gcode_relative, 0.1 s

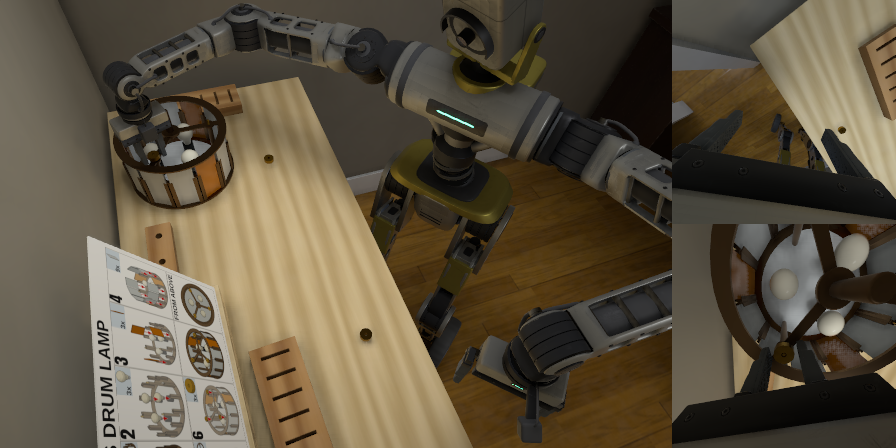R 374 -596 157, 0 0 -100, -96 28 0, 35. L 460 280 242, 0 0 -100, 13 -99 1, 110. Base. Camera 785 169 969, -50 -30 -81, -56 83 4

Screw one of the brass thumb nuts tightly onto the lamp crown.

T1 G91 G1 X0.0 Y0.0 Z0.0 A0.0 B0.0 C2.0 S35.2
